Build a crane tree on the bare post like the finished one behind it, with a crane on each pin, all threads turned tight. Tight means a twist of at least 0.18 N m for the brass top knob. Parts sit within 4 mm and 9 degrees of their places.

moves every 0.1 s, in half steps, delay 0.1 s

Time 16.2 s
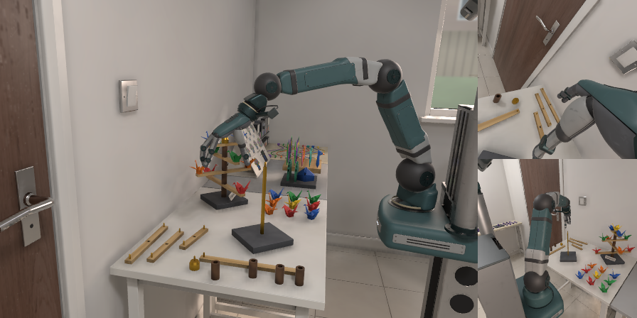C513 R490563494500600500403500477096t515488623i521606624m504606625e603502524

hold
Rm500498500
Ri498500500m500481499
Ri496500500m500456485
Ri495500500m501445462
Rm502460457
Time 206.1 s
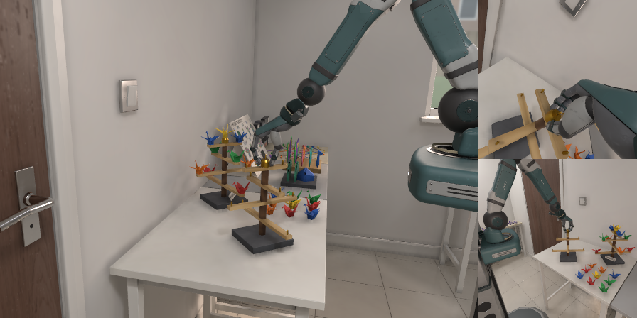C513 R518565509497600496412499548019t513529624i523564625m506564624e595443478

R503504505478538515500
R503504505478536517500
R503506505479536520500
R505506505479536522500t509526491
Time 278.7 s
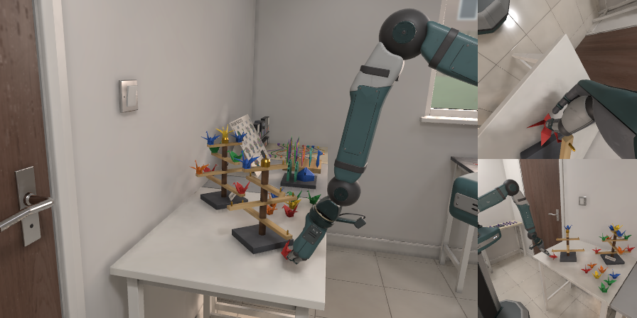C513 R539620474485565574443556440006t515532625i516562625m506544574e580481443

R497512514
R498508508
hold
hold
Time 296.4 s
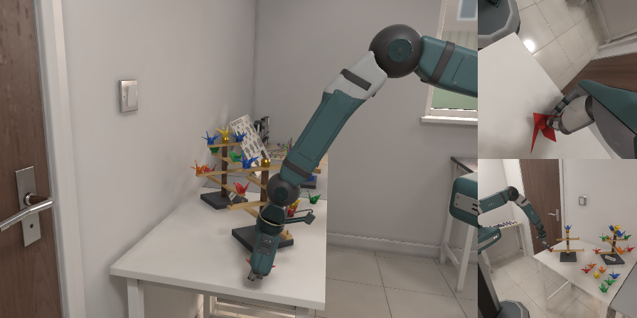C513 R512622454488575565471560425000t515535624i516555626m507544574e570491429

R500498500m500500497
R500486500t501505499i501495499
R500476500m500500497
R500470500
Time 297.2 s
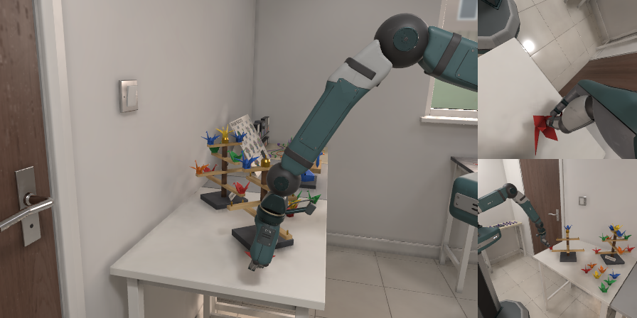C513 R512615454488575565471560425000t515536625i517553626m507544570e572486429

hold
R500494502500504500500
R500488502498508502500
R499486504495518503500
R499488506493528505500
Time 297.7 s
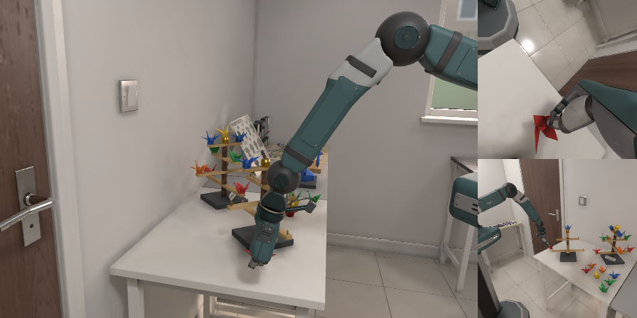C513 R512614454489575565469559426000t515536625i517553626m507544570e573485429

R498490508490536506500
R500492510490540506500
R499494512488542506500
R500494510488544506500
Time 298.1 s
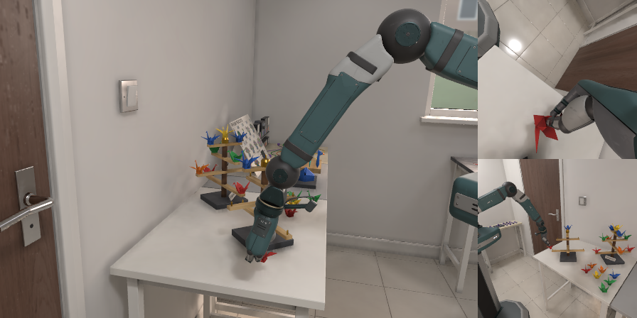C513 R512612455502579561450554432000t515536625i517553626m507544570e573484430

R500496510488544508500
R500496510488542508500
R499496512488542508500
R499498512488542508500
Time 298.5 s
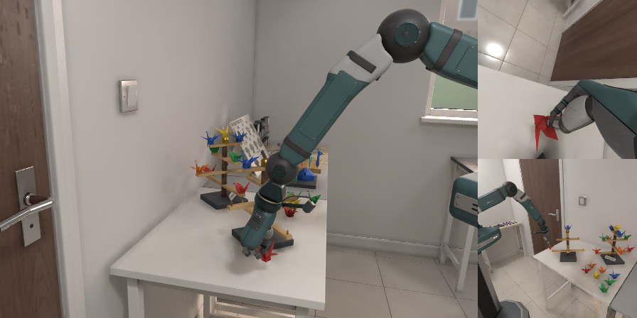C513 R512612457516584551428546448000t515536625i517553626m507544570e574484432

R500504510488538506500
R502512509490532506500
R503520507495522505500
R502522502498510502500
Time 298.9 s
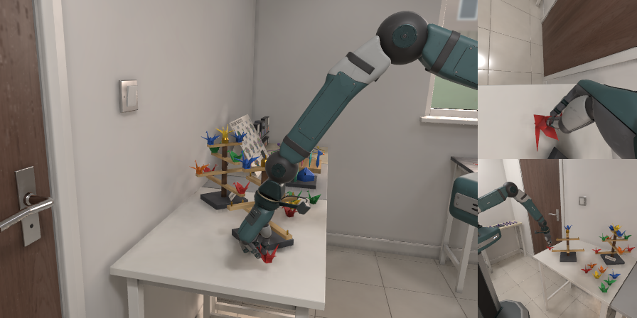C513 R513613459525589539414539467000t515536625i517553626m507544570e574484434

R500516500500504500500
R500506500
hold
R502498500500500500500
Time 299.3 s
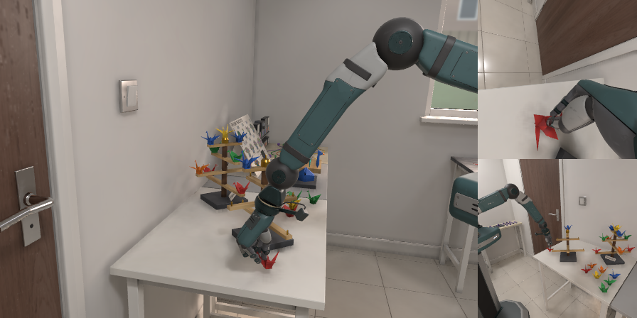C513 R513616459526590536412537471000t515536625i517553626m507544570e574487435

R500500500
R500506500
R500512500
R500514500
R500514500
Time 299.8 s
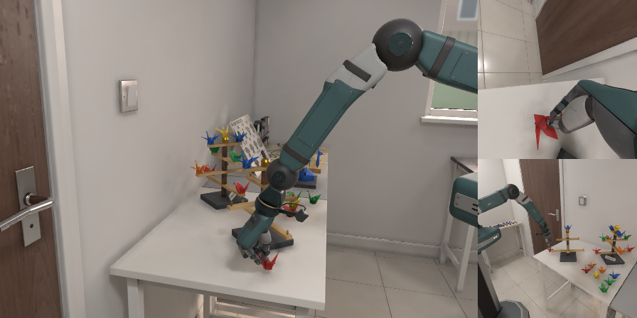C513 R513617459526590536412537471000t515536625i517553626m507544570e573488435

R502516500
R502514500
R500508500
hold
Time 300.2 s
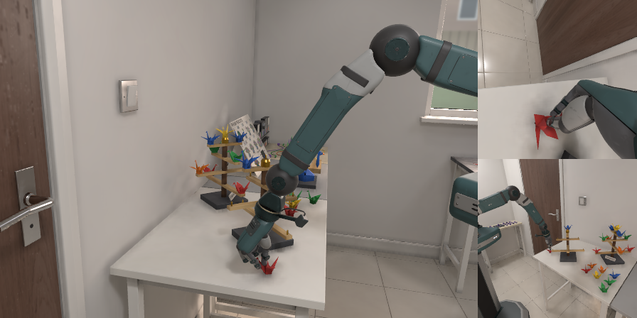C513 R513620459526590536412537471000t515536625i517553626m507544570e572490435

hold
Rt501503499i500498499m500500499
Rt500501500i500499500
Rt500499500i500501500m500500501
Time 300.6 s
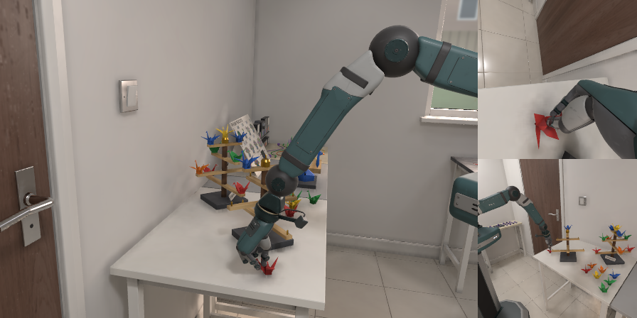C513 R513621459526590536412537471000t515536625i517552626m507544570e572490435

Rt500497500i500504501m500500501
Rt500495500i499507501
Rt500491499i498516499m500500502
Rt500493499i498513499m500500503
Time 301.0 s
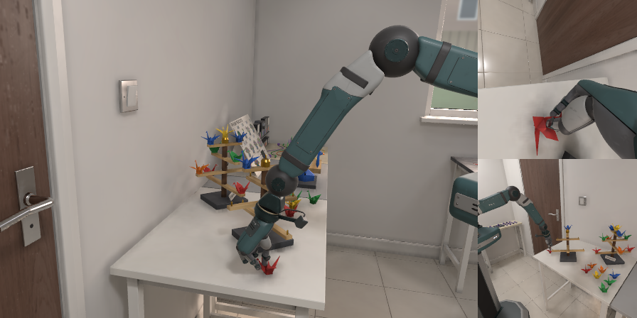C513 R513621459526590536412537471000t515533625i517552626m507544570e572490435

Rt500499500i499507499
hold
Rt500503500m499500501
hold
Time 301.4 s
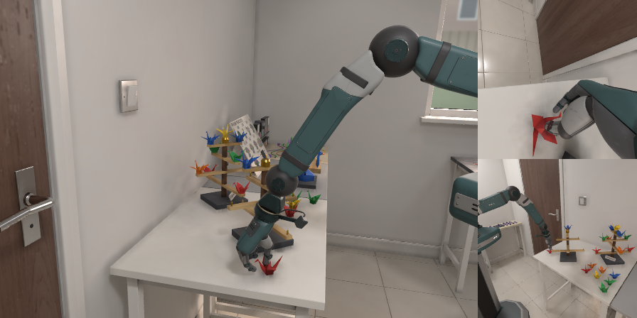C513 R513621459526590536412537471011t515528625i515565626m507544573e572490435

hold
R500498500i500499499
R498492498
R497486493500498500500
R494476488
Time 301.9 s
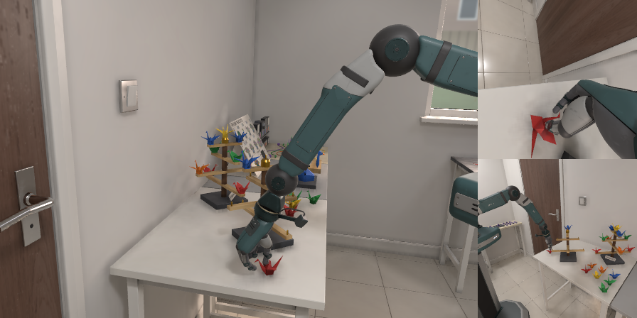C513 R513620459526590536412537470009t515529624i515563625m506544574e572490435

R491466486500496500500
R491464488
R492470488500498500500
R494482492
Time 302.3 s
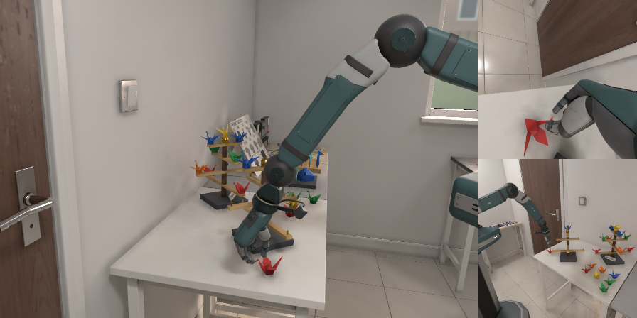C513 R511613456525590537413537469009t515529624i515563625m506544574e573486433

hold
hold
hold
R502490502498506500500t500502500i500499500
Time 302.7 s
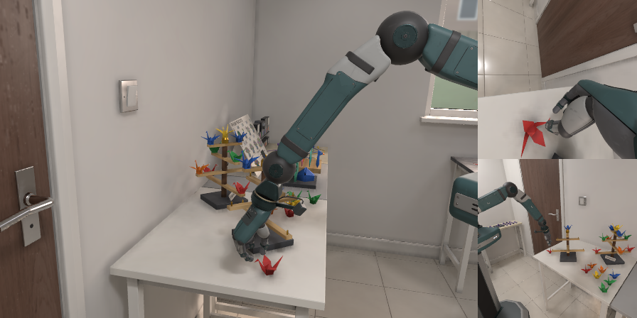C513 R510612455525590537413537468009t515529624i515563625m506544574e574484432

R503478503494516501500t500503500i500498500m500500498
R506468508490534500500t500501500i500499500m501500500
R512464511484548500500t500503499i500498499m500500499
R513462513482558500500t500502500i500499500m500500501
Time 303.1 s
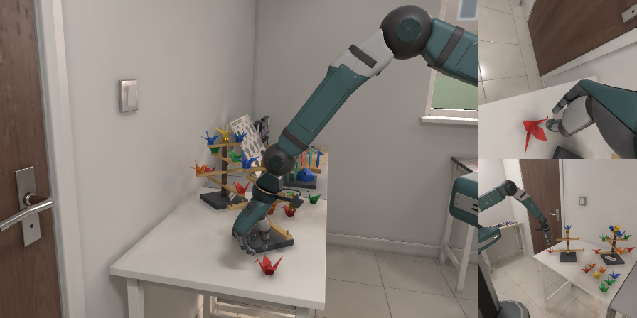C513 R511607456530591527408536482006t515531624i516562625m506544573e575482433

R515462514480564499500t500502500i500498500m500500499
R515462516480568499500i500499500m500500498
R515464514480568499500t500499500i500501500m500500501
R517468516482568500500
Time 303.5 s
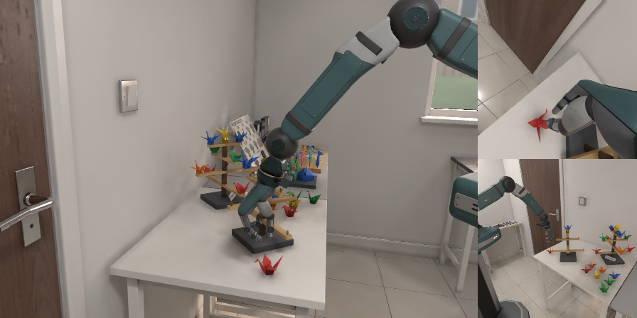C513 R515599458536593497409536520003t515533624i516560625m506544572e579476435

R519472515482568500500
R519474515482568498500
R519478515484568498500
R522482513484568498500
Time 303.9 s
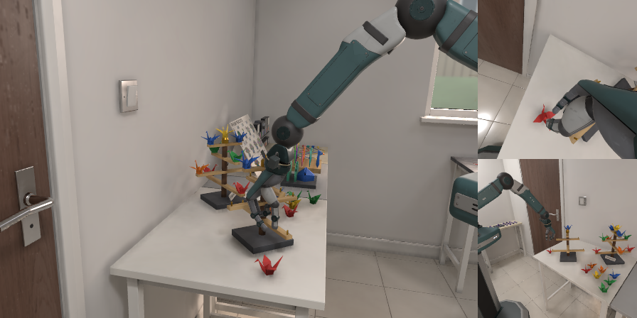C513 R518593460528591469429541557005t515532624i516562625m506544574e583472437

R522488513486568499500
R522492513486570499500
R522496511486570499500
R522500511488568499500
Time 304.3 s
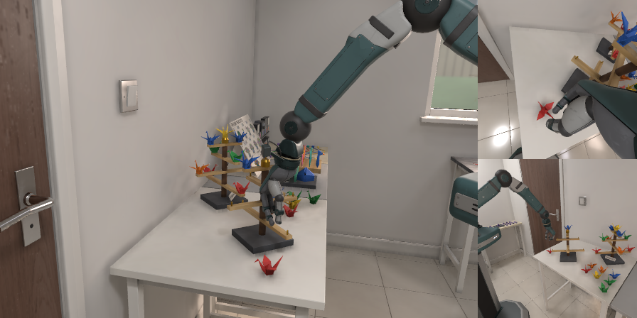C513 R522591461507586450464549579005t515532624i516562625m506544574e587468439

R523506509488568497500
R523510509488568497500
R523514507488570497500
R523518507490570498500
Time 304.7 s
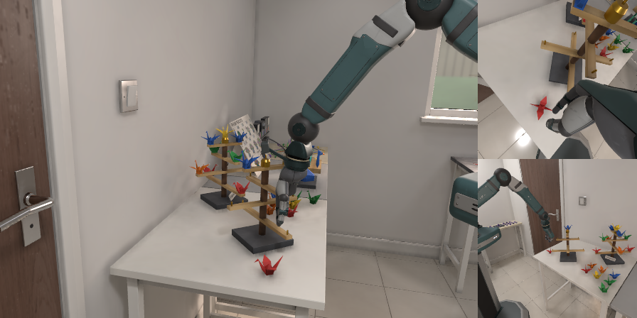C513 R525592463482582445506556582005t515532624i516562625m506544574e588467440

R523522507491570496500
R523526507491570496500
R521528505491570496500
R520530502493568496500
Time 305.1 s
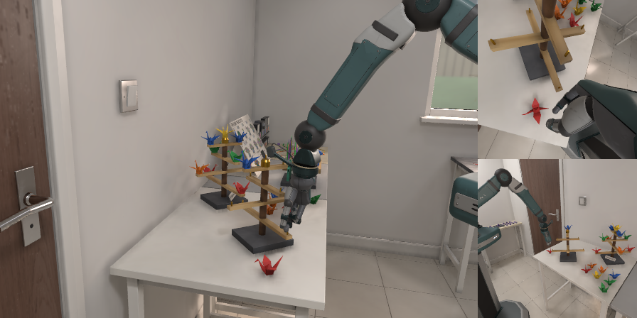C513 R529597465458579456546561564005t515532624i516562625m506544574e588468441

R518534502493566494500
R516540502495562495500
R510542500495554495500
R504540499497540495500
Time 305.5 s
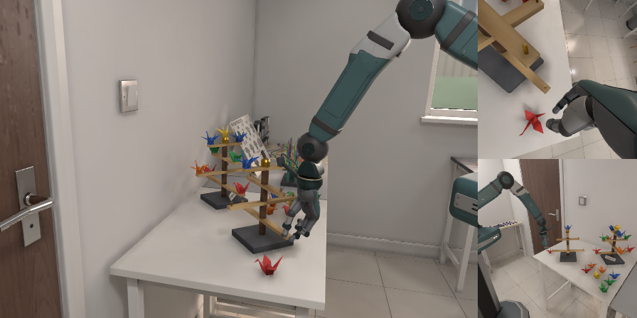C513 R532604466444579476572561534006t515532624i516562625m506544574e586471442

R498534500498524498500
R496520499
R498508500500502500500
hold
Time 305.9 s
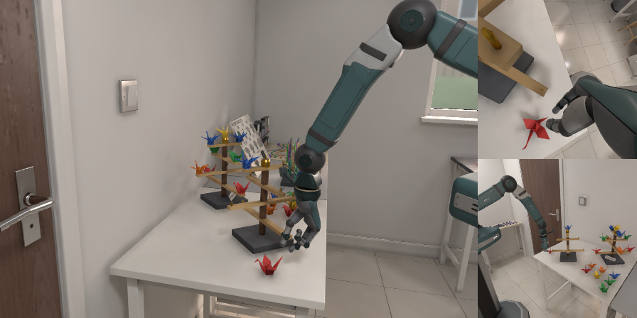C513 R532610466442580483577560522006t515532624i516562625m506544574e583476443

hold
R498508500
R494520499
R490528498
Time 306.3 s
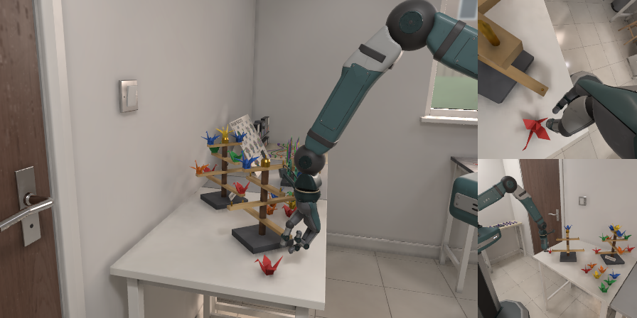C513 R531612466442580483577560522006t515532624i516562625m506544574e582477443

R487532495500498500500
R485532494500496500500
R485530494
R484524496500498500500
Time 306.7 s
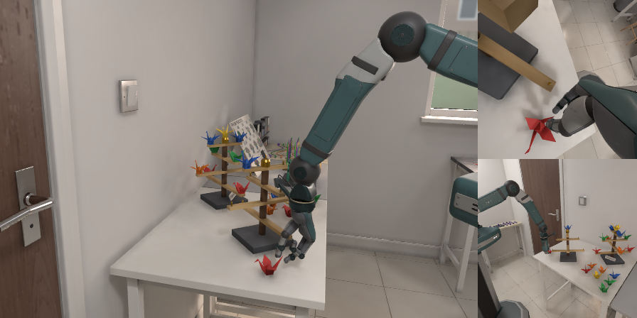C513 R528618465443580482577560523006t515532624i516562625m506544574e579483443

R487520495500498500500
R491512496
hold
hold
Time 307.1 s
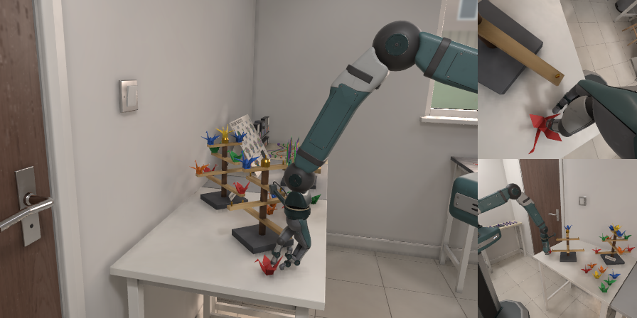C513 R526622464443580482576560524006t515532624i516562625m506544574e577487443

hold
Rt500504500i500497500
hold
Rt500504500i500497500
Rt500504500i500497500
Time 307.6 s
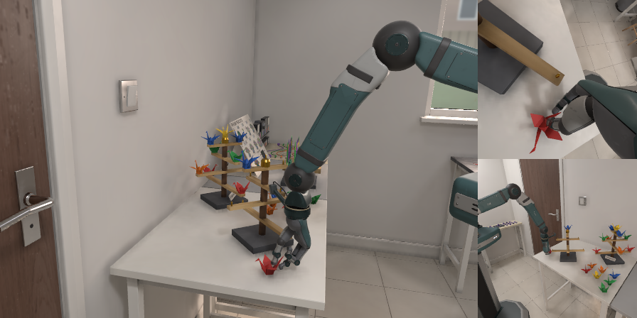C513 R526622464443580482576560524001t515535624i516559625m506544574e577487443

Ri500497500
Rt500503500i500496500
Rt500500499i500499500
Rt500502499i500498499m500500498
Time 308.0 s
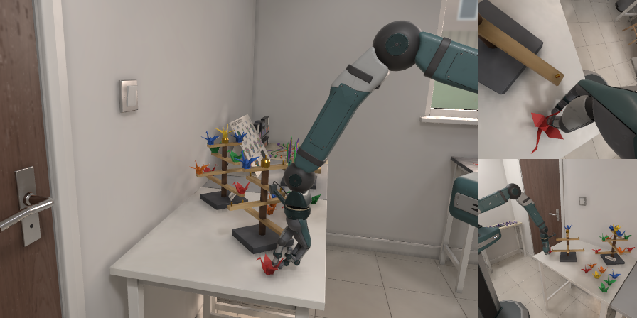C513 R526622464443580482576560524000t515538624i516557626m506544574e577487443

R500488502m500500497
R502464502t500504499i500498499m500500497
R505440507500498500500m500500497
R511424515
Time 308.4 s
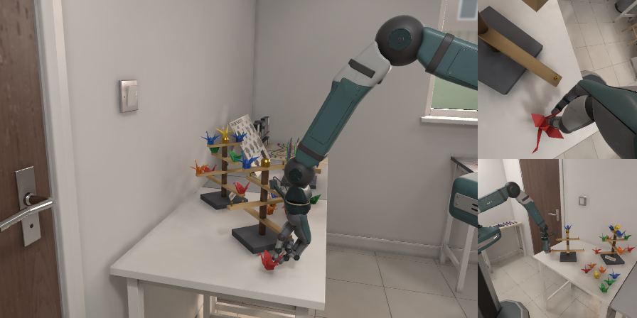C513 R526617464443580482576560524000t515538624i516557625m506544571e578485443

R519426527498496498500i500497500
R525442536498494498500
R526456541498492498500
R525462543498492498500
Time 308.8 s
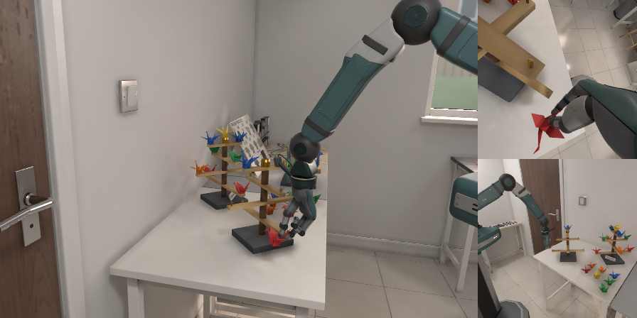C513 R530603470444580479576559526000t515538624i516557626m506544570e585474444

R525464543497492497500
R525464543497492497500
R524470538498494498500
R521484534498494498500
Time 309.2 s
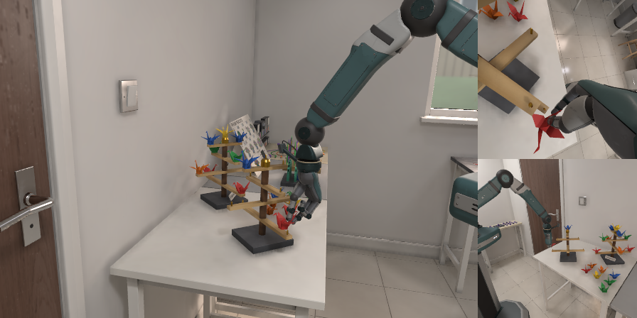C513 R536595479447581475575558530000t515538624i516557626m506544570e590470447

R517500524
R509514514
R503518505500498500500
hold
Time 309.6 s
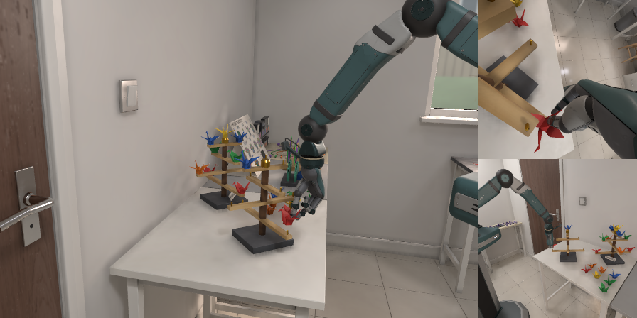C513 R539595483448581473575558531000t515538624i516557626m506544570e592469450

hold
hold
R500506502497500495500
R499514504494500492500
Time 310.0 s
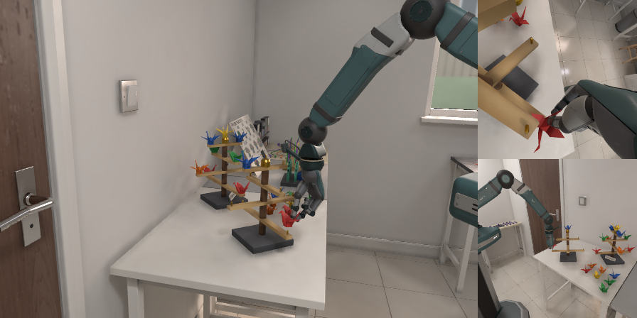C513 R539597483449581472575558531000t515538624i516557626m506544570e592470451

R499518504t501502500
R500516502498500498500
R500514498
R499514496500498500500t501504500i501497499
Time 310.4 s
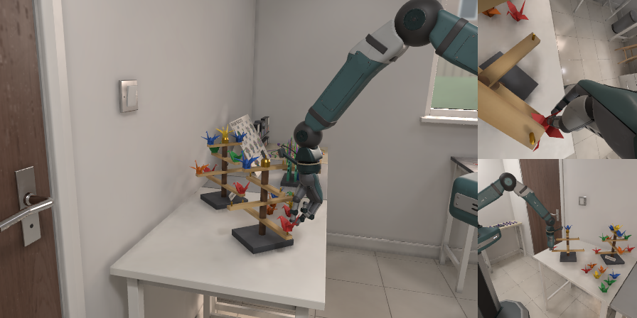C513 R539600484452582470577556530000t515538624i516556626m506544570e590474452

hold
R498504498
hold
R500500500
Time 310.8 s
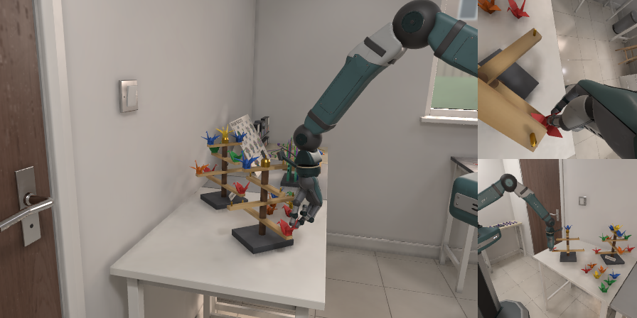C513 R538602483452582470577556531000t516539625i517556626m506544570e589475453

Rt500502499i500497499
Rt500501500i500499500
R502498500t500499500i500501500
Rt500497500i500503500
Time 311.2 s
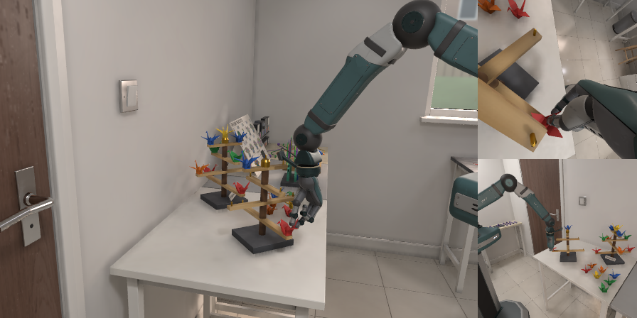C513 R538602483452582470577556531000t515538625i516557626m506544570e589475453

Rt500495500i500505500
R500500500t500493500i499506500m500500502
Rt500495500i499503500
Rm500499503
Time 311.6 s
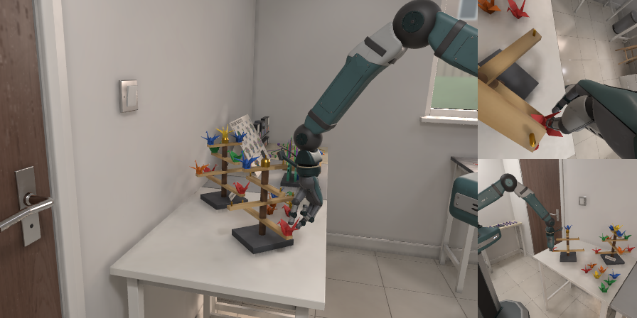C513 R538602483452582470577556531005t515533625i516562626m506544571e590475453

Rm500500502
Rt500500499m500500502
hold
Rm500500501
R502498500
R507488504500502500500
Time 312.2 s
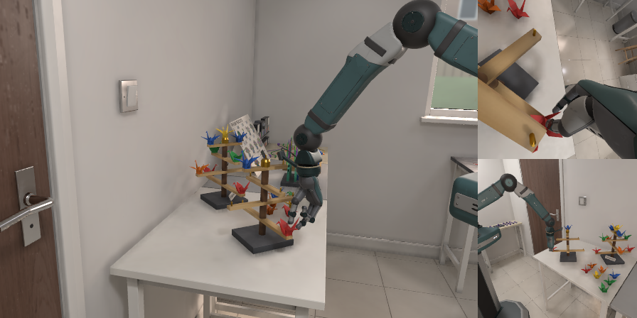C513 R538602483452582470577556531007t515531624i516562626m506543574e590475453

R513476507500504500500
R523464509500504500500
R529458507500504500500
R541464491500504500500
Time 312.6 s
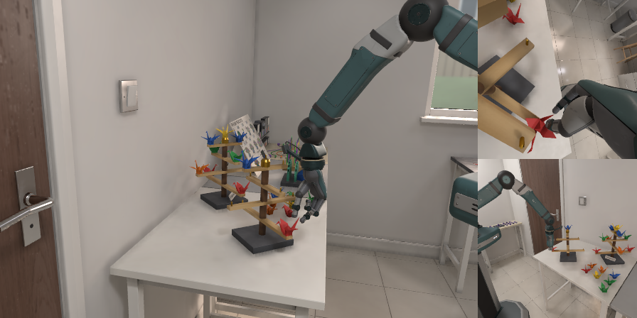C513 R542596485451582471577556529007t515531624i515562626m506543574e592471452

R553478473
R561494458500502500500
R564506451
R565510449
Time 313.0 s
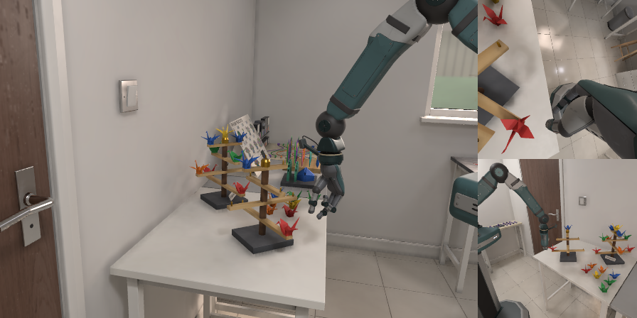C513 R553593479450582472578556527007t515531624i515562626m506543574e598463449

R564510451
R565512449498500498500
R565512447
R560510452
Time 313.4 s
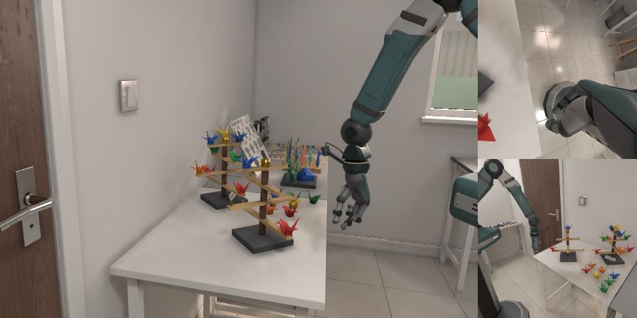C513 R567595468451582472578556527007t515531624i515562626m506543574e603457446

R555508457
R542504469
R527502480500502500500
R512500491
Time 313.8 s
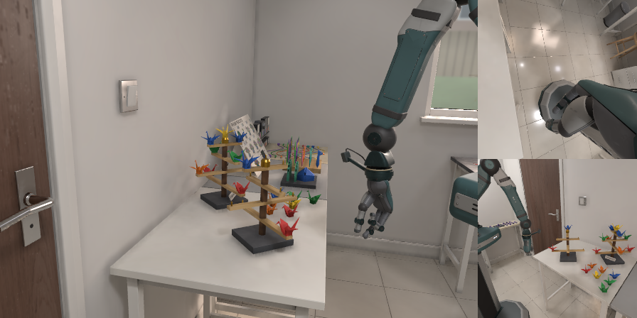C513 R577596460451582472578556527007t515531624i515562626m506543574e606454444

hold
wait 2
B501500498
B506500490
B512500479
